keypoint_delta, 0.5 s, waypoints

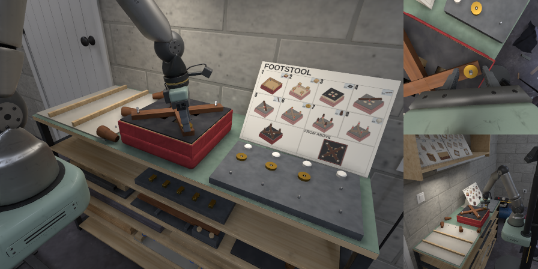R -39 323 621, 19 98 1, 4 0 -100, 56. Base. Camera 457, 1 51 86, 100 -2 0

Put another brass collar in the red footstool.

R523462491495501502499502502
